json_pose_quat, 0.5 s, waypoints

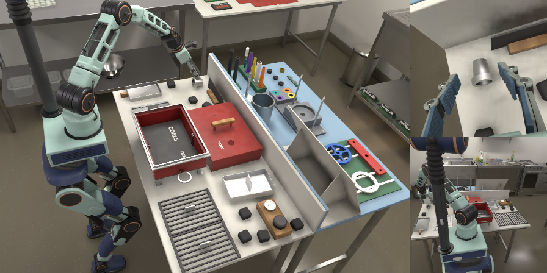R 632 340 888, 50 -2 -87, -3 -100 0, 72. Base. Camera 54 -1099 1940, 30 65 -70, 93 -37 6
{"arm": {"position": [0.632, 0.340, 0.888], "rotation": [0.004, 0.966, -0.016, 0.259], "gripper": 0.072}, "base": [0.000, 0.000, 0.000]}

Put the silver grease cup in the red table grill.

{"arm": {"position": [0.628, 0.336, 0.835], "rotation": [0.003, 0.966, -0.016, 0.259]}}
